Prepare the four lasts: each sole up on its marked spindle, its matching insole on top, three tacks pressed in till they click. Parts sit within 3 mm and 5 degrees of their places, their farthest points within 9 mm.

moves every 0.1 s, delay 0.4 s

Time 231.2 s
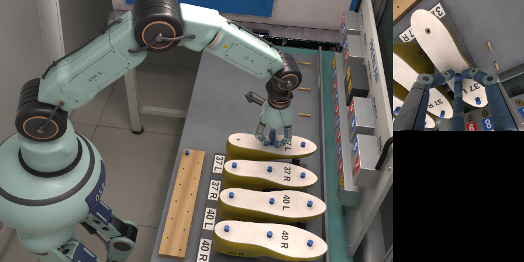C547 R559742464501600500594499535017t500484646i514508646m485508647e484637454

R458495511
R451498513
R449499513
R449500513
R449501513
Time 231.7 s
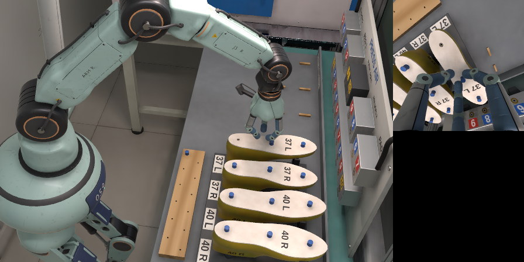C547 R550735466502600500594498535019t500483646i515509646m485509647e478630454

R449503513
R452511512
R455521511
R463533509
R473541507
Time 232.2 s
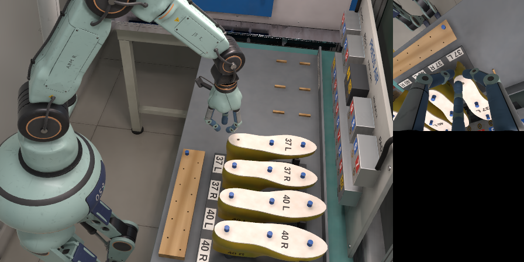C547 R522736473502600500594498535019t500483646i515509646m484509647e461616455

R479546506
R484545504
R489539502
R495533501
R499524500
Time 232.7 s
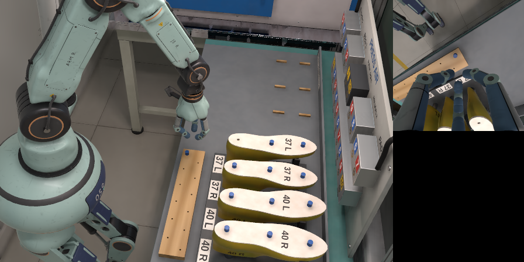C547 R502752479502600500594499535019t500483646i515509646m484509647e458615459

R500516500
R500508500
R500503500
hold
hold
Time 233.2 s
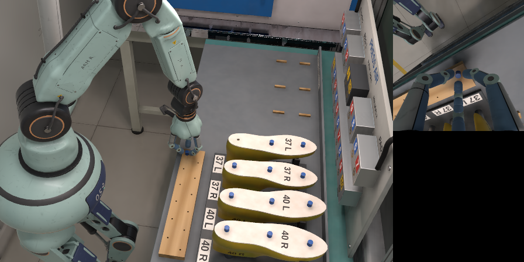C547 R498770480501600500594499535019t500483646i515509646m484509647e471626465

hold
Rt500505500i497498500m506497499
hold
Rt500505500
Rt500505500i497498500m504498500
Rt500499500i497498501m499500500
Ri496498501
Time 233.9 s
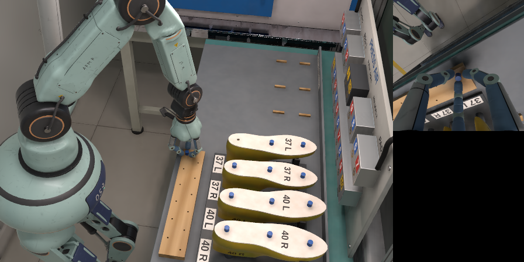C547 R498772480501600500594499535017t500484646i515509646m485508647e473627465

Rt500505498i497498498m505497497
Rt500508497i495497496m508496496
hold
Rt500505498m507495497
hold
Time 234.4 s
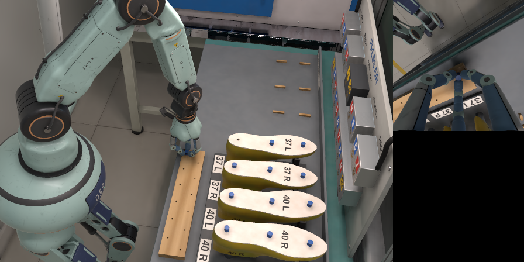C547 R498772480501600500594499535011t500486647i511506647m488507647e473627465

hold
R500491500t500508496i492495495m510493494
R501481500t500511495i488493493m514492492
R504472500t500511494
R507466499m514491492
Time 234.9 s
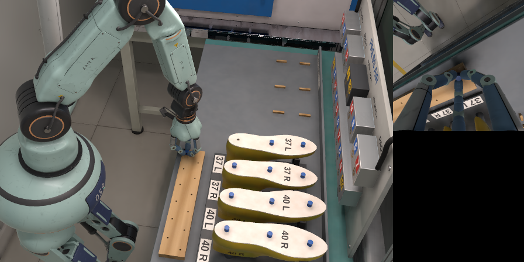C547 R498772480501600500594499535009t500488647i511506646m489507647e473627465

R510460497
R513455496t500511494i487493492m514490491
R516454496t500513493i485492491m516489489
R519456495t500514493i484491490m518488488
R527463493t500515492i483491489m519488487
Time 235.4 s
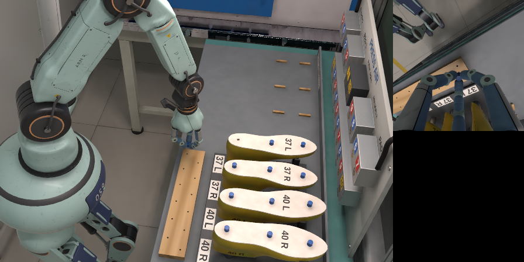C547 R500760479502600500594498535007t500489646i511506646m490507647e465620462

R535472490
R542483487t500513493i486492491m516490489
R545493485t500514492i484491490m518489488
R543499486t500515492i483491489m519488487
R538502488500500500500
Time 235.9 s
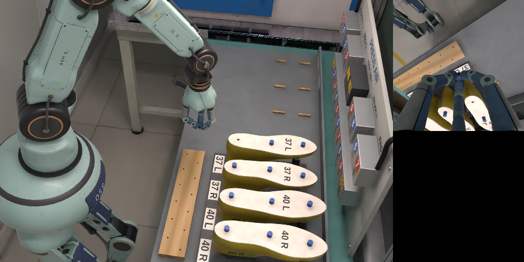C547 R510737476502600500594498535007t500489646i510506646m490506646e453612455

R526508492
R513512496
R505509499t501513493i486493492m516489489
Rt501510495i489494494m513491492
Rt501510495m514491491
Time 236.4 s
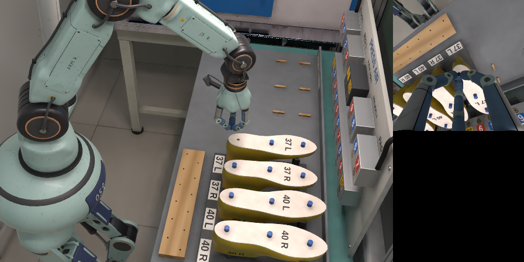C547 R532732469501600500594499535007t500489646i510506646m491506646e464618454

Rt501511495
Rt501511494
hold
hold
R500503499
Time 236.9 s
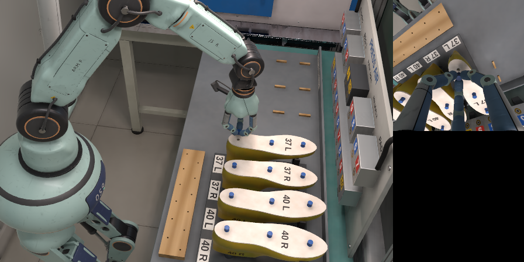C547 R536735468501600500594499535007t500489646i511506646m491506646e468621454

R500505499
R500506499
R500506500
R499507500
R499507500
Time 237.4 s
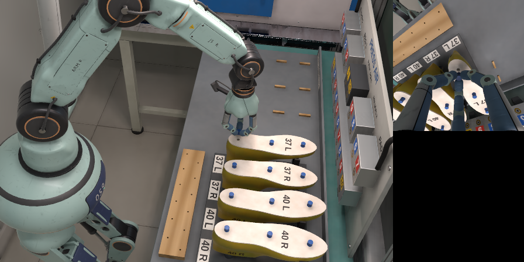C547 R536736468501600500594499535007t500489646i511506646m491507646e468621454

R500504500
hold
hold
Rt501511494i489495494
R500501500t501511494
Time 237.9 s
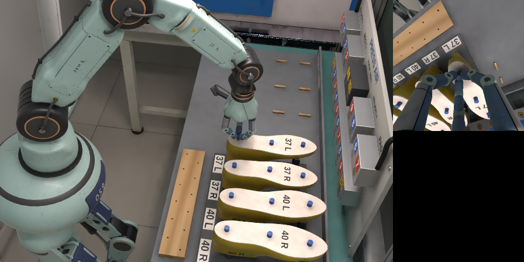C547 R535739468501600500594499535007t500489646i511506646m491507646e469622454

R500504500t501511494
R500507500t501511495
R500507500499500500500t501511495
R500506500t501511495
Rt501512493i487494493m516490489
Rt501514492i485493492m517489488
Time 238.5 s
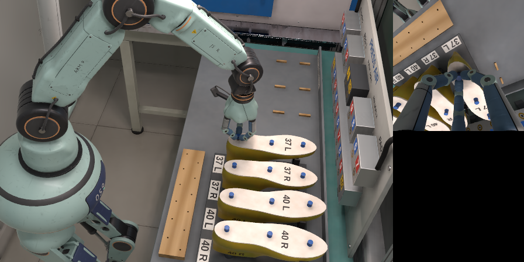C547 R536740468501600500594499535007t500489646i511507646m491507646e470623454

Rt502515492i484492491m519487487
Rt502515492
Rt501511494i487494493m515490491
R500502500t500504498i496498498m505497497
R500500500t500499500i501500500m499501500
R500500500t500497500i503502500m498501500
Rt500496500i503502500m497502500
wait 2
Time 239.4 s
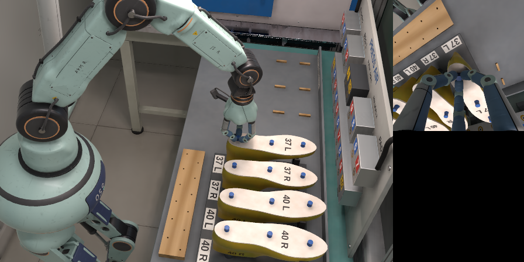C547 R535742468501600499594499535008t500489646i511507646m490507646e471623455

Rt500498500i501500500m498500500
R500498500t500498500m498500500
R500491500
R498483500501500501500t500493500i506503500m494503500
R492477501t500489500i510505500m490505500
R486474502
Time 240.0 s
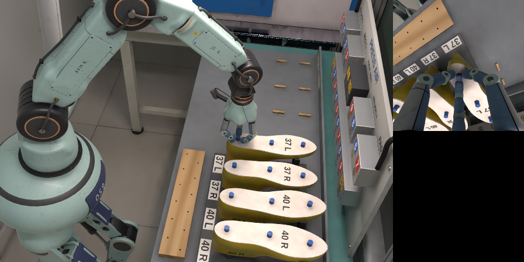C547 R535742468501600499594499535016t500484646i514509646m487509646e471623455

R480472504
R477474504
R480479503
R485484503
R492491502
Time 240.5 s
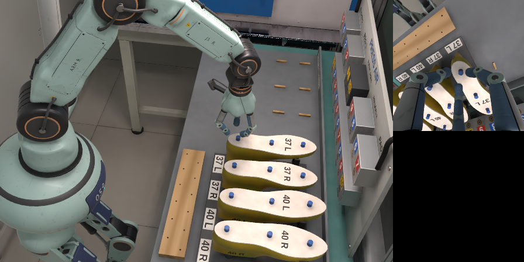C547 R532732468500600500594499535035t500474646i522513646m478513646e464618454

hold
hold
hold
hold
hold
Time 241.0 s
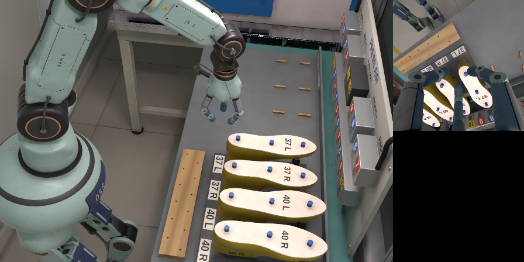C547 R523722470501600500594499535040t500472646i524514646m476514646e453612452

hold
hold
hold
hold
hold
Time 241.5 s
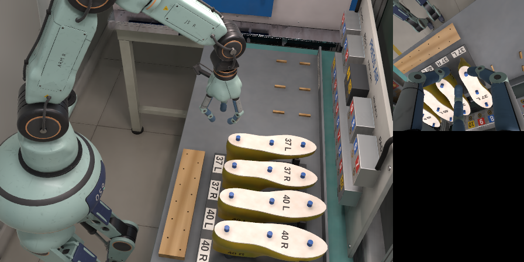C547 R523722470500600500594500535040t500472646i524514646m476514646e453612452

hold
hold
hold
hold
hold
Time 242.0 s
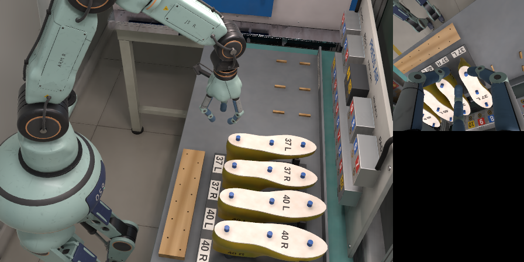C547 R523722470500600500594500535040t500472646i524514646m476514646e453612452

done
